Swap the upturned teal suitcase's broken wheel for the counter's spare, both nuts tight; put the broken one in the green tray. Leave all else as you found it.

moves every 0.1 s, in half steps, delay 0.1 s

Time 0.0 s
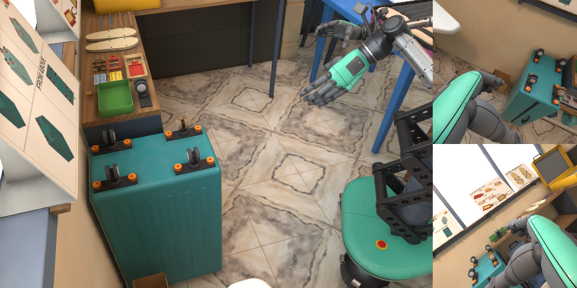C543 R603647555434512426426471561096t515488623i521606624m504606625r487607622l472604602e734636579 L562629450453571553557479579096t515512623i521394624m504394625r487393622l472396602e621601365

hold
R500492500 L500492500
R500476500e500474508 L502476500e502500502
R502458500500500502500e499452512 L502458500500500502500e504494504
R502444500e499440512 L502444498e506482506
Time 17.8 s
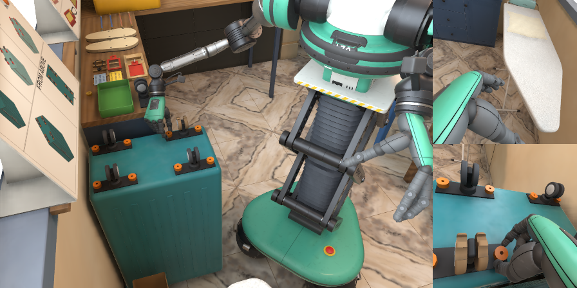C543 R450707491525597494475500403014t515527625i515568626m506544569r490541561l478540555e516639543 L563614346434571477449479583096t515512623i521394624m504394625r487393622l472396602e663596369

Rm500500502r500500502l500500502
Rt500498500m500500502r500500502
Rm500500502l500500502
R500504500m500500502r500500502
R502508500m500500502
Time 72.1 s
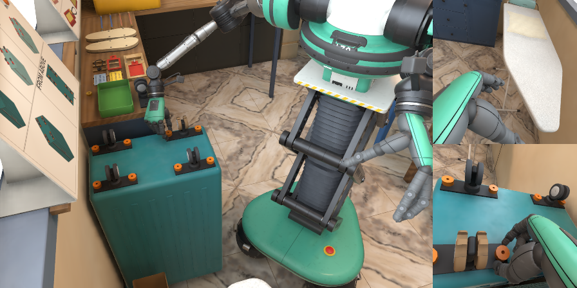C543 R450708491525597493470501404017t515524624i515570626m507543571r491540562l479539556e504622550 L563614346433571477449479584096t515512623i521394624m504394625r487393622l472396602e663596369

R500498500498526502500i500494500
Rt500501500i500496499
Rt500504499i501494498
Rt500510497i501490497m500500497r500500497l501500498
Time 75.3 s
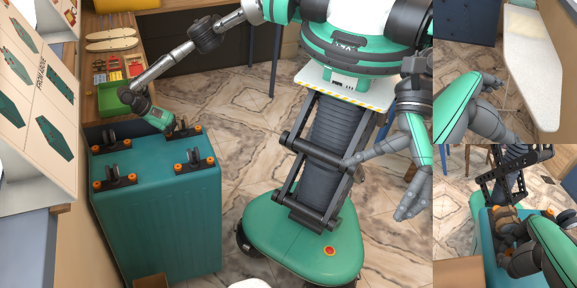C543 R451707494509596526596498473000t515539622i517552623m506545562r490543556l478541551e486626520 L563614346434571477449479583096t515512623i521394624m504394625r487393622l472396602e663596369

hold
hold
Rt501500500i500501500m500500502r500499502l500500501
Rt500490502i499513502m500499507r500499504l500499503
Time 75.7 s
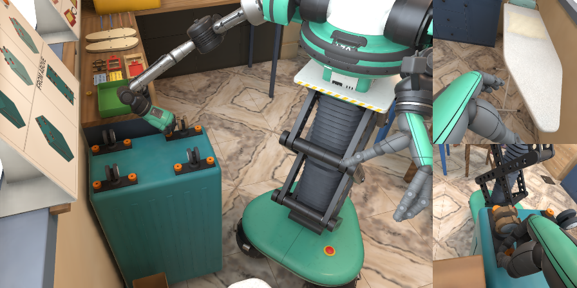C543 R451707494509596526596498473000t515539622i517551623m506545562r490543556l478541551e486626520 L563614346434571477449479584096t515512623i521394624m504394625r487393622l472396602e663596369

Rt499483502i498519502m500497508r500498508l500498505
Rt499483502i498519502m500499509
Ri499513501
Rt500496500m500501504r500500502l501500502
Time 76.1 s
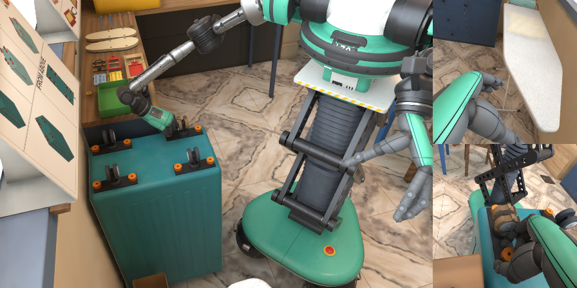C543 R451707494509596526596498473016t515524624i515568625m506542572r490540563l478540556e486626520 L563614346434571477449479583096t515512623i521394624m504394625r487393622l472396602e663596369

R504500500r500500502
Rt500501500i499504500l501500502
Rl500500502
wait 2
R501494488498502504500
R499486480498504504500
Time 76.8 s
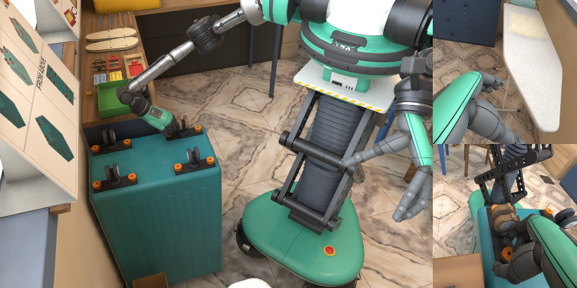C543 R450707494509596526596498473020t515523624i515571626m507543574r490540566l478540559e486626520 L563614346434571477449479583096t515512623i521394624m504394625r487393622l472396602e663596369

R499482484498504504500
R500482492i500499500
R500484498i501497500
R500484500
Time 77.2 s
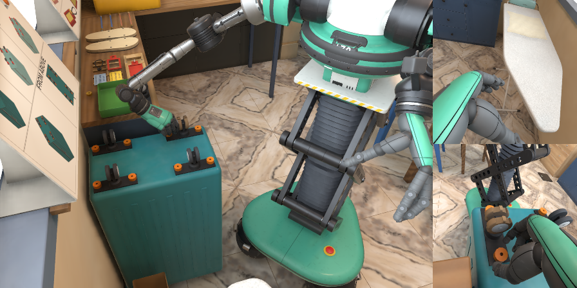C543 R450704491507597524596500471021t515523624i514575626m507543575r490540566l478540559e486625521 L563614346433571477449479584096t515512623i521394624m504394625r487393622l472396602e663596369

R500490502
hold
R500498500
hold
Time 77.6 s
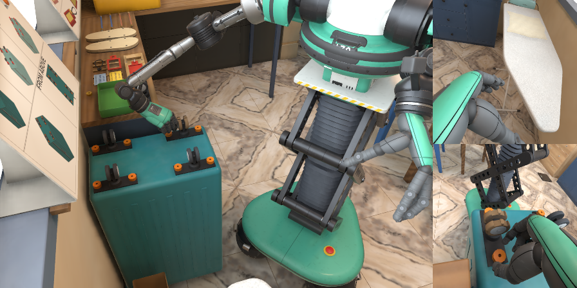C543 R450701491508597524596500471020t515523624i515572626m507543575r490540566l478540559e486624523 L563614346434571477449479583096t515512623i521394624m504394625r487393622l472396602e663596369

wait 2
R500500500500508500500
R500500500500518500500
R498502500500532500500
R498502500500546500500
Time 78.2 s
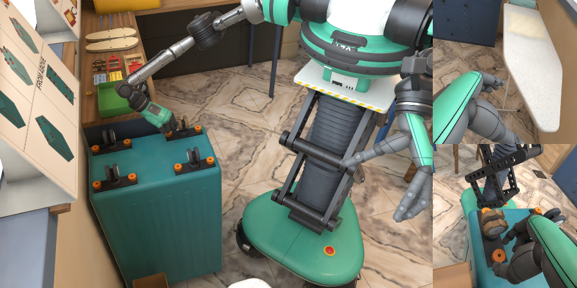C543 R450701491510597524593500463020t515523624i515572626m507543575r490540566l478540559e486624523 L563614346434571477449479583096t515512623i521394624m504394625r487393622l472396602e663596369

R498502502500554500500
R498500502500552500500
R498500502500540500500
R500500500500528500500
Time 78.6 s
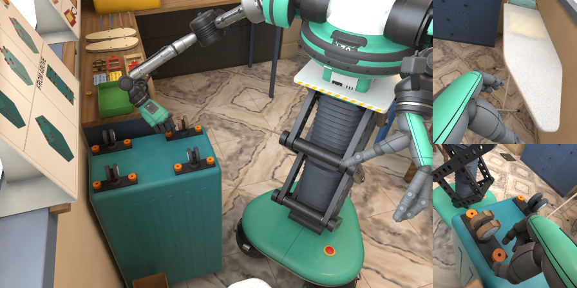C543 R450702491517597519574500433020t515523624i515572626m507543575r490540566l478540559e488624528 L563614346433571477449479584096t515512623i521394624m504394625r487393622l472396602e663596369

hold
hold
hold
R500502500
R500506500
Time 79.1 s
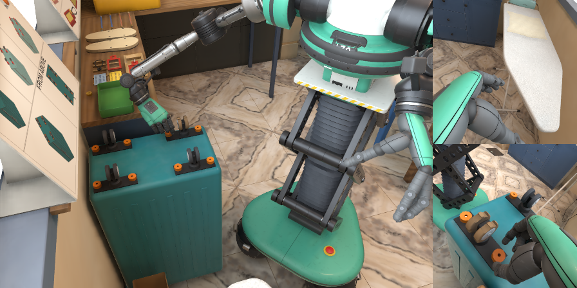C543 R450702490519596518568500427020t515523624i515572626m507543575r490540566l478540559e489624530 L563614346434571477449479583096t515512623i521394624m504394625r487393622l472396602e663596369

R502512500
R502516500
R502518500
R500516500
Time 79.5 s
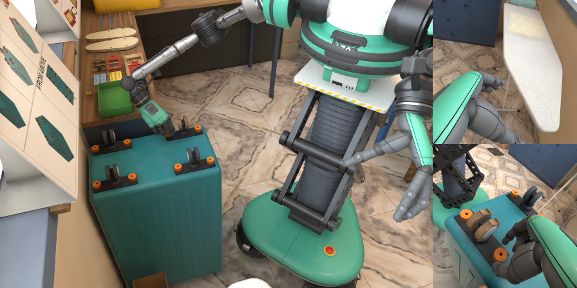C543 R450705491519596518568500427020t515523624i515572626m507543575r490540566l478540559e489625529 L563614346434571477449479583096t515512623i521394624m504394625r487393622l472396602e663596369

R500512500
R500508502
hold
R500500500
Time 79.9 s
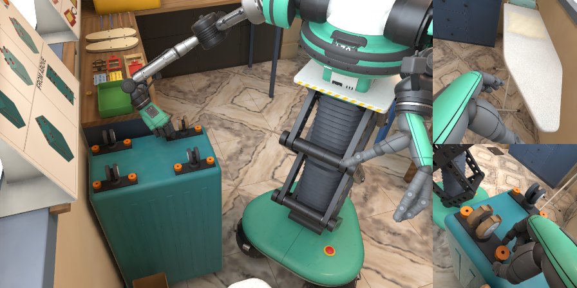C543 R450707491519596518569500427020t515523624i515572626m507543575r490540566l478540559e489626528 L563614346434571477449479583096t515512623i521394624m504394625r487393622l472396602e663596369

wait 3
Ri500499500
Rt500505499i500494499m500500499
Rt500501500i500498500m500501500
R500500500500502500500t500505499i500495499m500500499
R500500500500510500500t500499500i500501500m500500501
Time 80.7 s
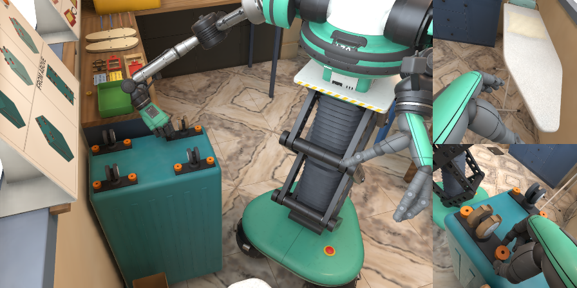C543 R450707491519597518569500427016t515525624i515569625m507544574r490540566l478540559e489626528 L563614346434571477449479583096t515512623i521394624m504394625r487393622l472396602e663596369

R498500502500548502500
R498500504500588502500
R498500506498614500500e558480602
R500500506498620500500
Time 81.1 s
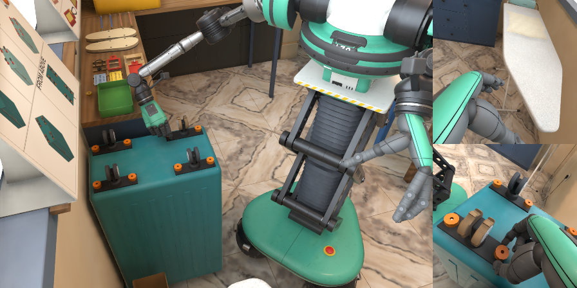C543 R450707490524597510534501406017t515525624i516569625m507543575r490540566l478540559e493625535 L563614345434571477449479584096t515512623i521394624m504394625r487393622l472396602e663596369

R500500506498622500500
R500498506498614502500t500502500i499499500
R498496504498574502500t500504500i499496500
R500496500498530502500
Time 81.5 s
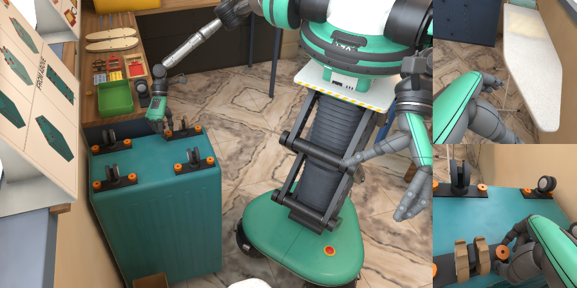C543 R450707491524597490457501410016t515525624i515569625m507543575r490540566l478540559e508621554 L563614346433571477449479584096t515512623i521394624m504394625r487393622l472396602e663596369

Rt500503500i500496500
R500502500t500498500i501495500
hold
R500500500500490500500i501495500
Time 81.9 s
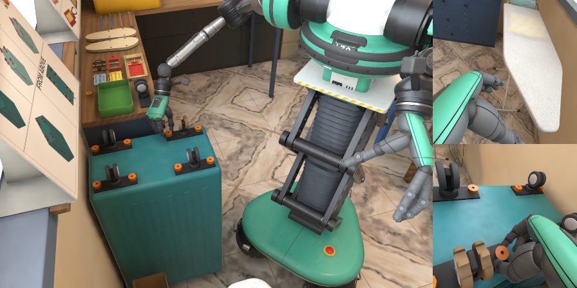C543 R450707491523597488452500412012t515526624i515564625m507543575r490540566l478540559e511621556 L563614346434571477449479584096t515512623i521394624m504394625r487393622l472396602e663596369

R500500498500450500500t500504500i500497499m500500499
R500500496502406500500t501510498i501492497m500500497r500500498l501500498
R498498496502384498500t501515497i502487496r500500497
R500496498502382498500i502487496m500500497l501500497
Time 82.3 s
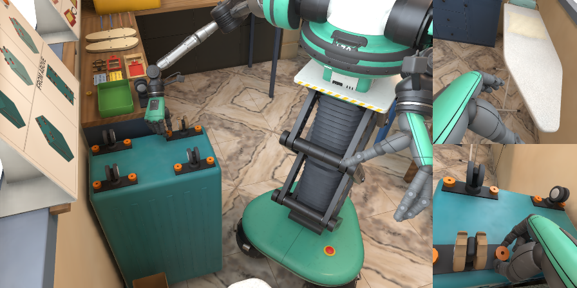C543 R451707490525597498492500400011t517527624i515563625m507543573r490540565l479540558e505623550 L563614346433571477449479583096t515512623i521394624m504394625r487393622l472396602e663596369

R498494498500382500500t497513497i502487496m500500497r500500497
R500494498500380500500i502486495m500500497r500500497l500500498
R504496498502378500500m500500497l500500498
R506496498504376500500t495510497m500500497r500500497l500500498
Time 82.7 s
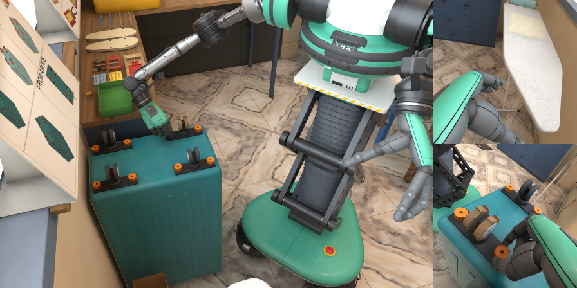C543 R450707490519597517568500427009t519530624i515564625m507544570r490540561l479540555e490625531 L563614345434571477449479583096t515512623i521394624m504394625r487393622l472396602e663596369

R500494498502408500500
R496494496500456500500t493509497i503485496m500500497r500501497l500501498
R496496496500488500500
Rt492509497i503484495m500500497l500501498
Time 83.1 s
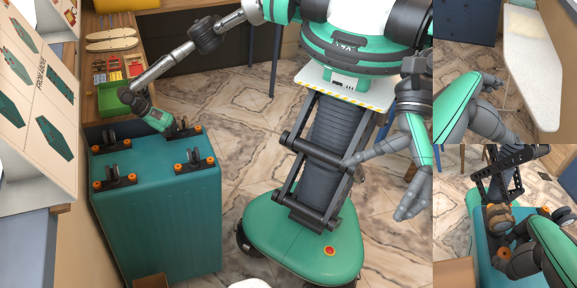C543 R451707492508597525596500470007t519531624i516563625m507544566r491541558l479540553e486626520 L563614346433571477449479584096t515512623i521394624m504394625r487393622l472396602e663596369

Ri501487495r499501499
hold
R498500492t498509497i500489496m500501499r499501499l500501499
R498500492
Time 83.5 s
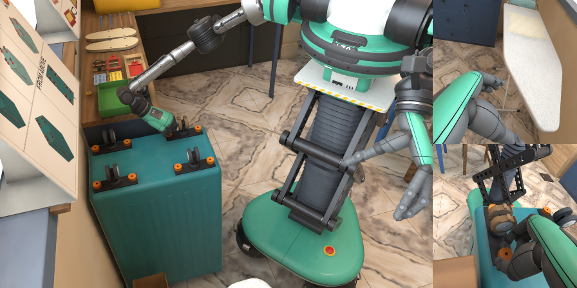C543 R451706492508596526596500472006t515531624i517561625m507544564r490542557l478541552e486626520 L563614346433571477449479584096t515512623i521394624m504394625r487393622l472396602e663596369

R498500492
Rm500501499r500501499
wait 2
R498498490
R498496490
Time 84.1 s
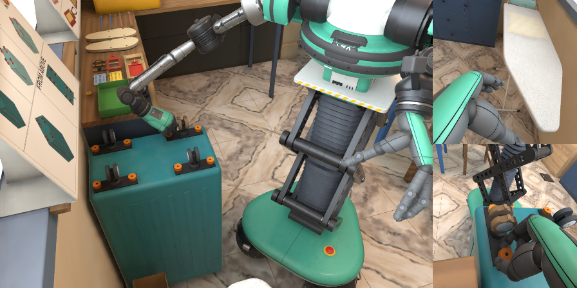C543 R451706492508596526596500472007t515531623i516561625m507545562r490543556l478542551e486626520 L563614346433571477449479584096t515512623i521394624m504394625r487393622l472396602e663596369

R498492490
R498490490
R498486490
R500490496t501507498i501493498
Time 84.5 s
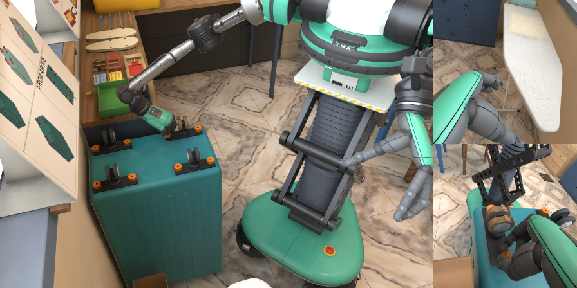C543 R450705491508597525596500472000t513537622i517553622m507545562r490543556l478542551e486625520 L563614346434571477449479583096t515512623i521394624m504394625r487393622l472396602e663596369

R500492498t503503500i500498500
R500494500t503504500i500497500
Rt501494503i498508503m499498512r500498510l501497509
Rt501498503i499504503
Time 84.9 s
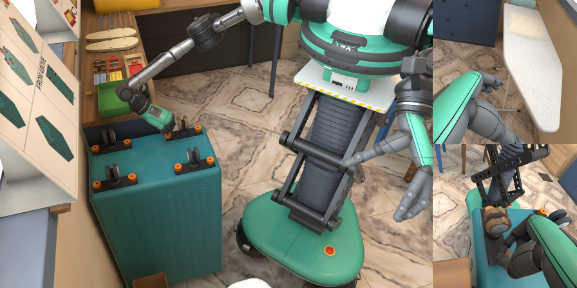C543 R450703491507597525596500471000t515539622i517551623m507545563r490543556l478542551e486625521 L563614346434571477449479583096t515512623i521394624m504394625r487393622l472396602e663596369

Rt500500502
Rt500504501i500498501r500500503
Rt500498500i500503500
Rt500490500i499509500
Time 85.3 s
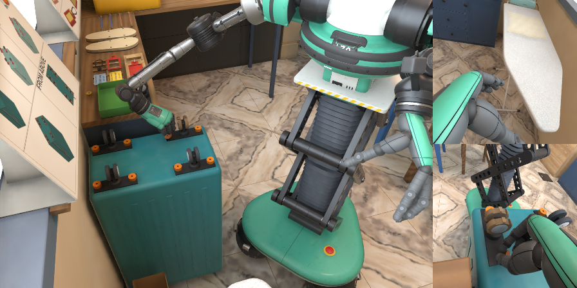C543 R450703491508597525596500471000t515539625i516555626m506543574r490541566l479539560e486625522 L563614346434571477449479583096t515512623i521394624m504394625r487393622l472396602e663596369

Rt500485500i499515500
Rt500487500i499513500
hold
hold
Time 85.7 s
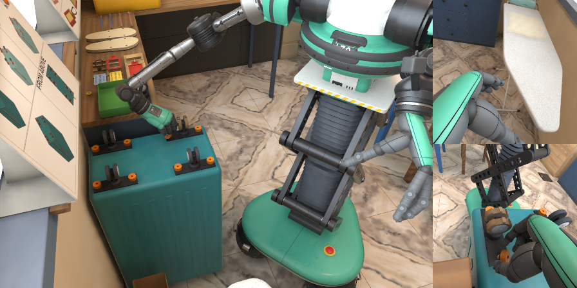C543 R450703491508597525596500471017t515524625i515569625m506543574r490540566l479539560e486625522 L563614346434571477449479583096t515512623i521394624m504394625r487393622l472396602e663596369

hold
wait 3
R500500498502500500500
R500504496506500498500
R500508492510500496500
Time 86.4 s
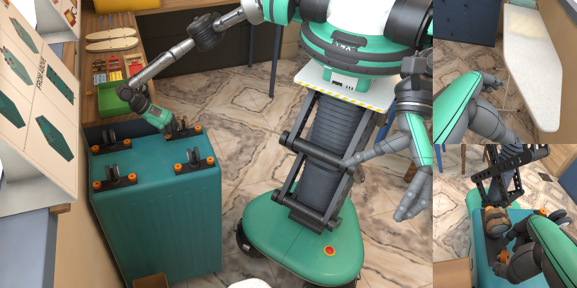C543 R450703491507596525596500471020t515522625i515571625m506543574r490540566l479539560e486625521 L563614346434571477449479583096t515512623i521394624m504394625r487393622l472396602e663596369

R500512490512500496500
R498512488514500495500
R499512488516500495500
R500508490514500497500
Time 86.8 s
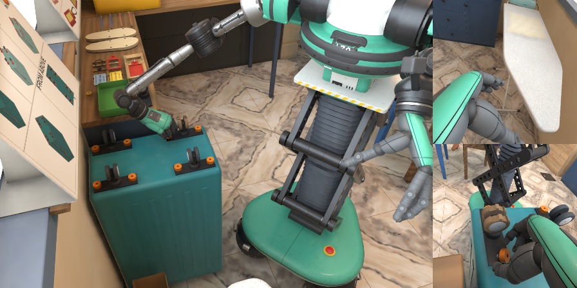C543 R450705489510594533596499471020t515522625i515571625m506543574r490540566l479539560e485627514 L563614346434571477449479583096t515512623i521394624m504394625r487393622l472396602e663596369

R500504494
R500500498504500500500
R500500500
R500500500
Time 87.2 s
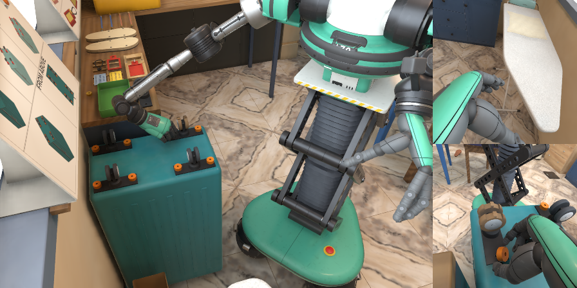C543 R450706488512591539596500471020t515522625i515571625m506543574r490540566l479539560e484627508 L563614346434571477449479583096t515512623i521394624m504394625r487393622l472396602e663596369

hold
hold
R500500498
R498502498t500504500i500498500
Rt500506500i500495500
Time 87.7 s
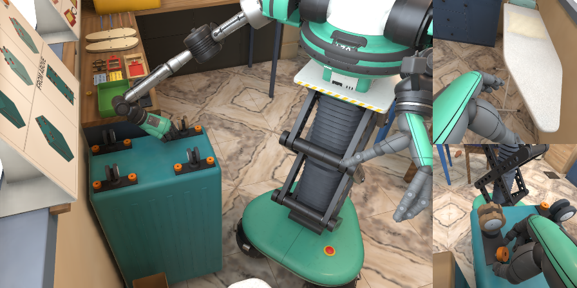C543 R450706488512591539596500471020t515522625i515571625m506543574r490540566l479539560e484627507 L563614346434571477449479583096t515512623i521394624m504394625r487393622l472396602e663596369

Rt500506500
Rt500505500i500495500
Rt500505500i500495500
Ri500495500
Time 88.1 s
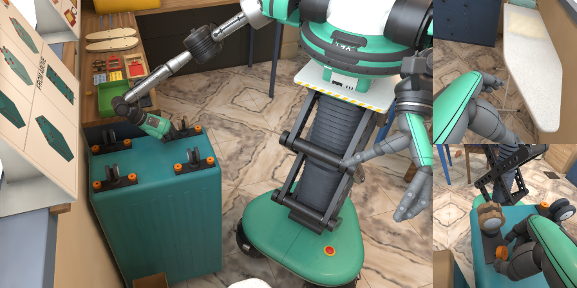C543 R450707488512591539596500471011t515528625i515567625m506543574r490540566l479539560e484627506 L563614346434571477449479583096t515512623i521394624m504394625r487393622l472396602e663596369

Rt500503499i500497499
Rt501508497i501492497m500500498r500500498l500501498
Rt502514495i502487495m500500497r500500497l501500497
Ri502487496m500500497l501500497
Rt501514496m500500497r500500497l501500497
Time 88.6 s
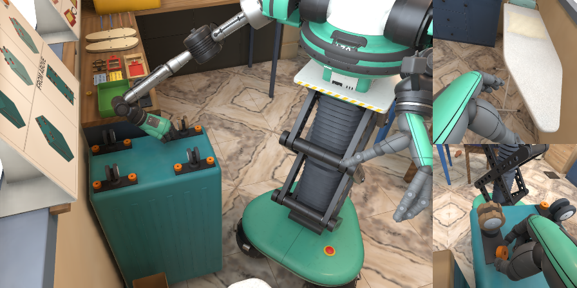C543 R450707488512591539596500471009t515530624i515564625m506543573r490540564l479539558e484627506 L563614346434571477449479583096t515512623i521394624m504394625r487393622l472396602e663596369

R500498496m500500497r500500497
R500494494m500500497l500500498
R500486494i502487496m500500497r500500497l500500498
R500480498
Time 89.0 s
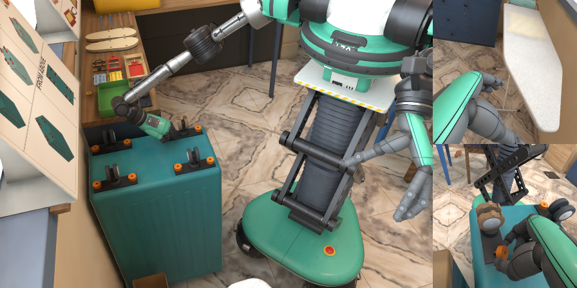C543 R450706487512591539596500471008t515531624i516564625m506544569r490540561l479539555e484627506 L563614346434571477449479583096t515512623i521394624m504394625r487393622l472396602e663596369

R500478500m500500497r500501497l500501498
R500482500
R500488500m500500497r500501498l500501498
hold
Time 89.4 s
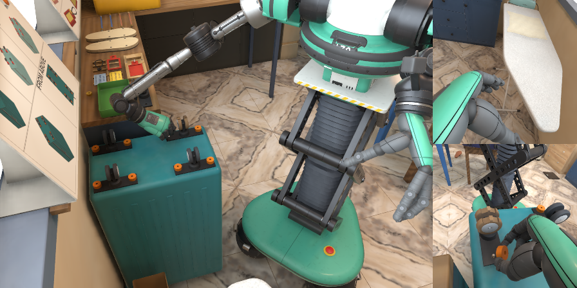C543 R450703487512591539596500471008t515531624i516564625m506544566r490541558l479540553e484626509 L563614346433571477449479584096t515512623i521394624m504394625r487393622l472396602e663596369

hold
R500500500m500501499r500501499l500501499
hold
R500500498498504502500
R502500496492510506500t502513496m500501499r499501499
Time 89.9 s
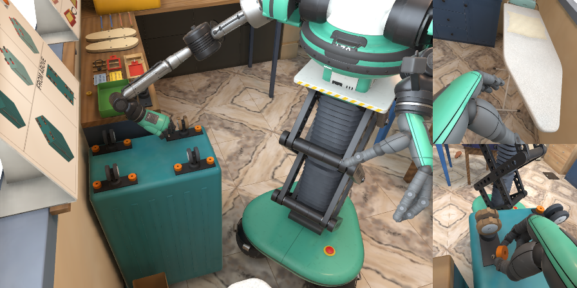C543 R450702487512591539596500471009t515531624i516564625m506545563r490542556l478541551e484626509 L563614346434571477449479583096t515512623i521394624m504394625r487393622l472396602e663596369

R504498494487522515500
R508498492479534521500
R508496490475542525500
R509496488473544527500
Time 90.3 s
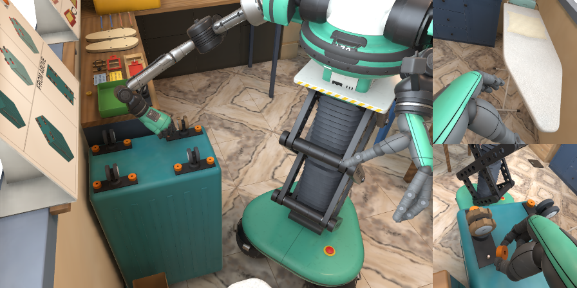C543 R451702485508596527589506454009t515531624i516564625m506545562r490543556l478542551e486626520 L563614346433571477449479584096t515512623i521394624m504394625r487393622l472396602e663596369

R509496486473544527500
R511498486471544527500
R511498486471544527500
R511498486471546527500
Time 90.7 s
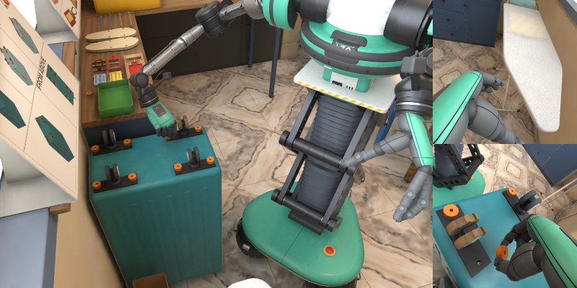C543 R452702482495599509569510428009t516531624i516564625m506545562r490543556l478542551e493621539 L563614346433571477449479584096t515512623i521394624m504394625r487393622l472396602e663596369

R511500486471546527500
R511502488473544527500
R511504488475540525500e576516543
R511508486479534523500
